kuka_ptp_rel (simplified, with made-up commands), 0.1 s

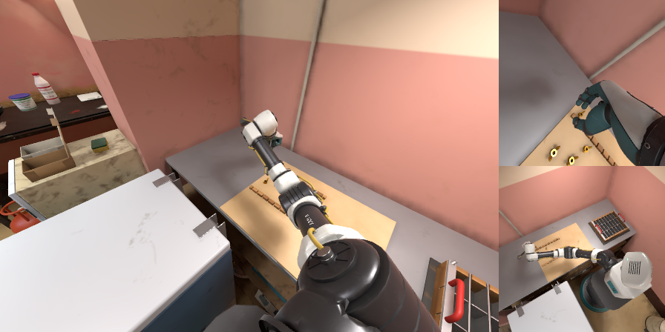R joints 38 42 70 4 -88 51, 491 -641 145, -1 -1 -100, 33 -94 1, 24, tips 15 27 124, 24 66 126, 7 67 126, -10 40 66, -21 39 59. Torso joints 358. Base. Head -45 38. Camera 67 -67 630, 53 -56 -64, -71 -70 2

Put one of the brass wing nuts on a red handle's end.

PTP_REL {A1 -2.59, A2 2.86, A3 1.52, A4 4.94, A5 2.36, A6 -1.97}
